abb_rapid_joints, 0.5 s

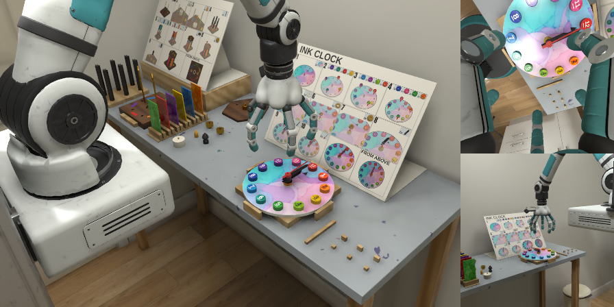R joints -6 29 116 0 36 83, 528 53 189, -1 0 -100, 22 -97 0, 123, tips 0 -72 147, 66 -22 147, 41 55 147, -40 55 147, -66 -21 147. Torso joints 812. Base. Camera -62 -584 721, 48 68 -55, 79 -61 -7
MoveAbsJ [-6.3,29.0,115.7,0.1,35.5,83.4], vmax, fine, tool0;
g_MoveTo 122.8;
Set_thumb [0.0,-71.8,147.1];
Set_index [65.6,-21.5,146.9];
Set_middle [40.5,55.4,147.0];
Set_ring [-39.6,54.9,146.6];
Set_little [-65.7,-21.5,146.9];
Set_torso [812.3];
Set_base [0.0,0.0,0.0];

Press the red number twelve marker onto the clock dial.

MoveAbsJ [-6.0,41.3,95.7,0.1,43.0,98.8], vmax, fine, tool0;
g_MoveTo 87.3;
Set_thumb [0.0,-57.7,147.1];
Set_index [45.2,-15.1,146.9];
Set_middle [27.8,38.7,147.0];
Set_ring [-26.6,36.3,146.6];
Set_little [-45.3,-14.3,146.9];
